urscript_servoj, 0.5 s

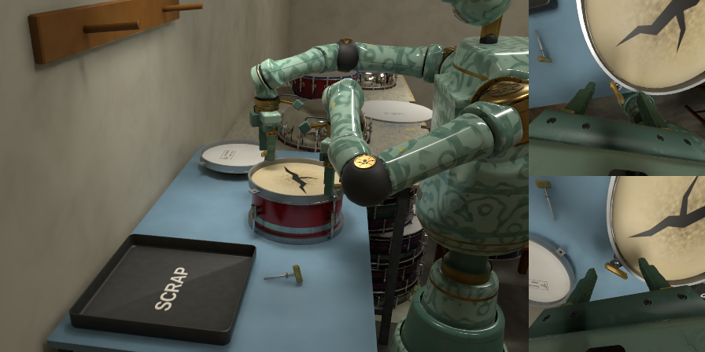R joints 97 16 -98 68 127 -102 61, 555 -97 158, -2 -1 -100, -39 92 0, 75. L joints 73 31 -70 122 128 -135 -68, 362 102 160, 0 -1 -100, -41 -91 1, 75. Torso joints 387. Base. Camera 388 1234 649, 12 -91 -39, -99 -14 2
servoj([1.6937, 0.2865, -1.7122, 1.1936, 2.2181, -1.7855, 1.0584]) # right
rq_move(82) # right
servoj([1.2692, 0.5437, -1.2175, 2.1350, 2.2412, -2.3478, -1.1827]) # left
rq_move(82) # left
set_torso([0.387])
set_base([0.000, 0.000, 0.0000])

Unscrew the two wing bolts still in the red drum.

servoj([1.8160, 0.2570, -1.9296, 1.1907, 2.3375, -1.6237, 2.1386]) # right
rq_move(81) # right
servoj([1.2211, 0.5259, -1.1612, 2.1380, 2.2863, -2.4453, -2.2892]) # left
set_torso([0.386])
set_base([0.000, 0.000, -0.0003])
